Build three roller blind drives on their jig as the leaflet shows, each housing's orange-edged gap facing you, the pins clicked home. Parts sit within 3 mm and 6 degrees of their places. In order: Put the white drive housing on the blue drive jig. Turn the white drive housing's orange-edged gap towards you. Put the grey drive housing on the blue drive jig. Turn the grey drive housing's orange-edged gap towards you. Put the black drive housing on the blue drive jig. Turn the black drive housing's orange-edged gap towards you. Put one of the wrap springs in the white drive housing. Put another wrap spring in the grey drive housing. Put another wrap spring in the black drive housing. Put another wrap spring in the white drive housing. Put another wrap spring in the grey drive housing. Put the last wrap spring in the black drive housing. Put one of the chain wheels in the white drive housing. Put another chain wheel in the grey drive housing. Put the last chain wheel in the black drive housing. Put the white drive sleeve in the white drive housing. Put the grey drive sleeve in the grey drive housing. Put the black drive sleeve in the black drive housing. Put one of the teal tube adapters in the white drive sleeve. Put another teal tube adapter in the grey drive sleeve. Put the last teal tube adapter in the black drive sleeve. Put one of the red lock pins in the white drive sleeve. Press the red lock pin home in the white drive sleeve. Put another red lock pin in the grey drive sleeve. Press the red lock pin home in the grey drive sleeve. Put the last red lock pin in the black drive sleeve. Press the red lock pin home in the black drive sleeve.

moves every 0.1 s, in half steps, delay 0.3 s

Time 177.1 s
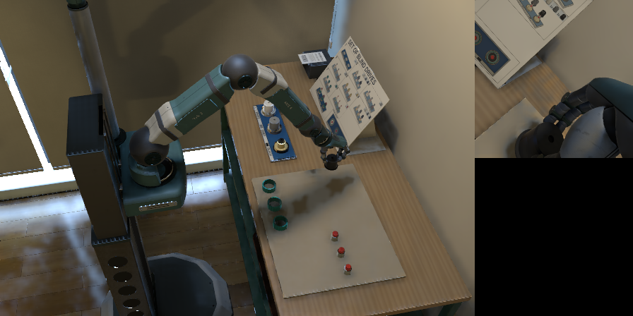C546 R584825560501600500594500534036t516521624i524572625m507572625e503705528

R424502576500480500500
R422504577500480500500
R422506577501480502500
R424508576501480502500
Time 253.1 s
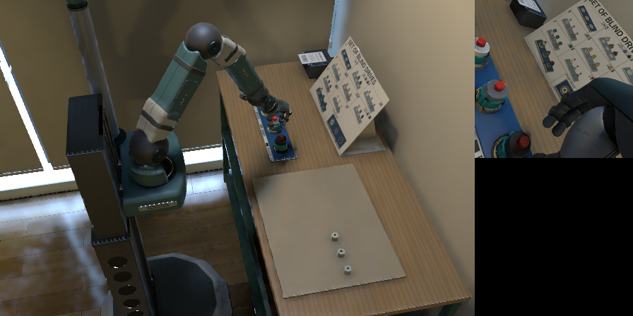C546 R539814591501600500577499564032t515523624i524570625m506571625e480689537

hold
hold
R500500500
hold
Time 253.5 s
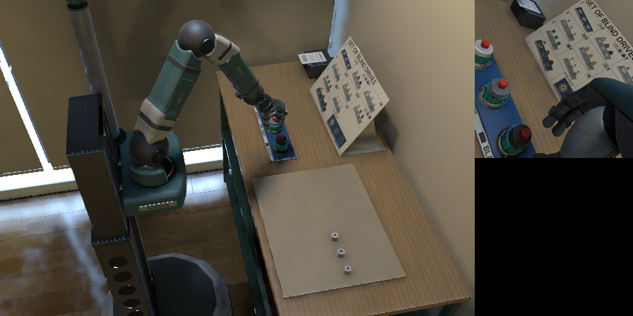C546 R536812588500600500577500563032t515523624i524570625m506571625e477687535

hold
hold
hold
hold
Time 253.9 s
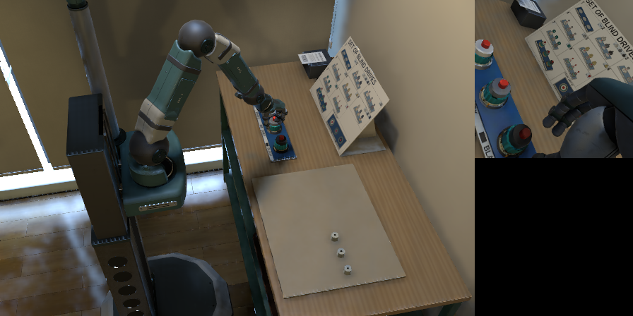C546 R536812588500600500577500563032t515523624i524570625m506571625e477687535

hold
hold
hold
hold
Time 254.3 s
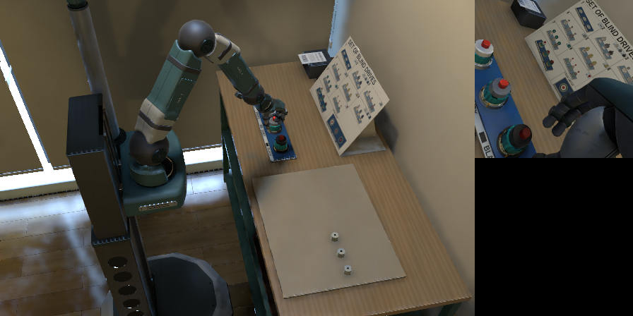C546 R536812588500600500577500563032t515523624i524570625m506571625e477687535

done
